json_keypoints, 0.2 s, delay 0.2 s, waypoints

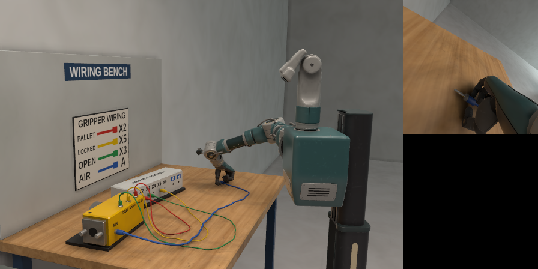R 303 -697 -4, 1 0 -100, -67 -74 -1, 13, tips 18 27 106, 17 66 107, 6 43 74, -10 40 66, -22 39 60. Base. Camera 321 1263 575, 5 -99 -16, -100 -5 1
{"arm": {"points": [302.1, -697.4, 115.8, 314.4, -685.1, -4.0, 292.4, -709.2, -4.3], "thumb": [17.6, 27.1, 106.3], "index": [17.4, 66.1, 107.5], "middle": [6.4, 43.4, 74.4], "ring": [-10.1, 40.2, 66.3], "little": [-21.7, 38.8, 59.8]}, "base": [0.0, 0.0, 0.000]}

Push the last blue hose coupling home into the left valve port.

{"arm": {"points": [301.7, -698.4, 115.8, 310.2, -688.5, -4.1, 294.8, -705.6, -4.4], "thumb": [17.6, 32.1, 106.3], "index": [18.1, 56.8, 107.6], "middle": [6.4, 43.4, 74.6], "ring": [-10.1, 40.3, 66.7], "little": [-20.7, 38.8, 59.1]}, "base": [-0.4, -0.4, 0.000]}
